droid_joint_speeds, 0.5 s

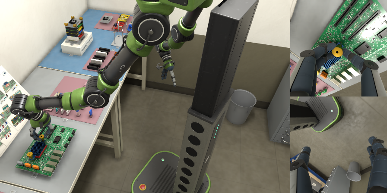R joints 35 19 32 -4 -109 -6, 293 -378 799, -26 18 -95, 83 -46 -31, 126, tips 0 -75 146, 12 74 147, -12 74 147. L joints 33 27 55 12 -109 24, 515 488 939, 10 14 -99, -54 -82 -17, 12, tips 0 15 144, 12 -14 146, -12 -14 146. Torso joints 835. Base. Camera -332 883 2000, 39 -60 -70, -83 -56 2

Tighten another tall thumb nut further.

[0.00, 0.00, 0.00, 0.00, 0.00, 0.00, 0.00, 0.000, 0.000, 0.000, 0.000, 0.000, 0.000, 0.000, 0.000, 0.000, -0.03, 0.02, -0.04, -0.30, -0.06, -0.62, 1.00, 0.000, 0.002, 0.002, 0.000, 0.002, -0.002, 0.000, 0.000, 0.000, 0.000, 0.000, 0.000, 0.000]
